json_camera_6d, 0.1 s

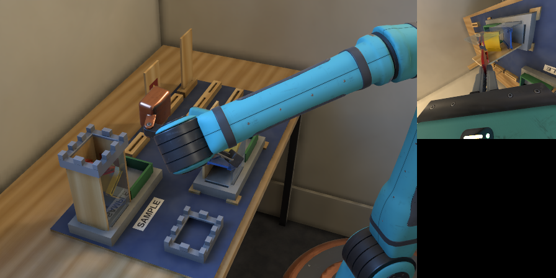R -4 -15 1040, 17 -11 98, -21 97 14, 4. Camera 842, 0 -80 -60
{"arm": {"position": [-0.004, -0.015, 1.040], "rotation": [0.964, 0.227, -0.138, -0.207, 0.968, 0.144], "gripper": 0.004}}

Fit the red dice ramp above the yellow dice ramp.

{"arm": {"position": [0.004, -0.016, 1.052], "rotation": [0.969, 0.208, -0.132, -0.188, 0.971, 0.149], "gripper": 0.000}}
